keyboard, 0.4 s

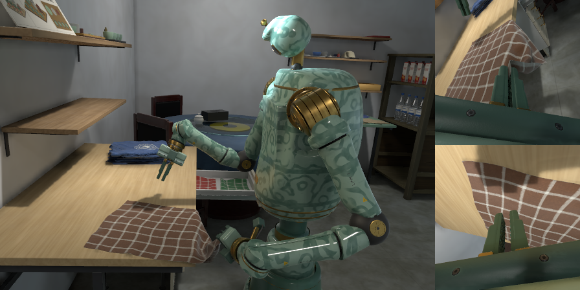R -200 475 1234, -37 85 -37, 91 41 5, 9. L 39 532 891, -40 28 87, 62 79 3, 2. Base. Camera 1397, 1 26 97, 100 -5 0

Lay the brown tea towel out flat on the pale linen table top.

R> a50 f2 s29 i12 e5 l5 x9 L> x2
